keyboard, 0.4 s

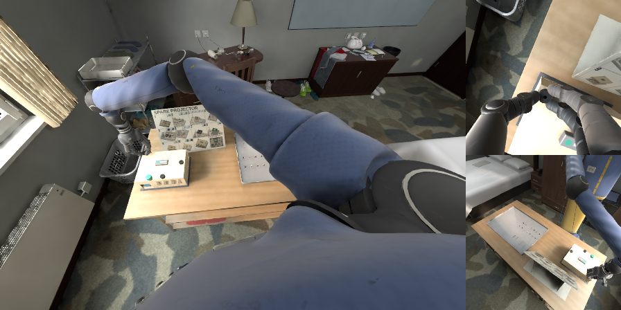R -534 726 568, 0 100 0, 89 0 46, 11, tips 0 -17 176, 15 17 177, -15 16 177. Base. Head -26 53. Camera 1649, 0 80 60, 100 0 0

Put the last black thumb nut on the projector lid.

> w2 e46 x11
